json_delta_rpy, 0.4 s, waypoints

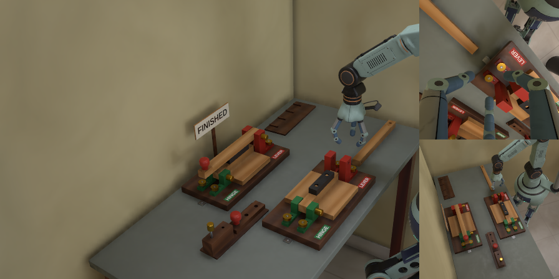R 229 -183 156, -1 -2 -100, 35 94 -2, 60, tips 0 -38 147, 33 19 147, -33 19 146. Base. Camera 517 1391 1150, 11 -85 -52, -99 -7 -9

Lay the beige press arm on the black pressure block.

{"arm": {"position": {"x": -37.9, "y": -60.8, "z": -8.2}, "rotation": {"roll": 0.3, "pitch": -0.2, "yaw": -37.6}, "thumb": {"thumb_x": 0.0, "thumb_y": 0.2, "thumb_z": 0.0}, "index": {"index_x": -0.2, "index_y": 0.1, "index_z": 0.1}, "middle": {"middle_x": -0.1, "middle_y": 0.0, "middle_z": -0.1}}}
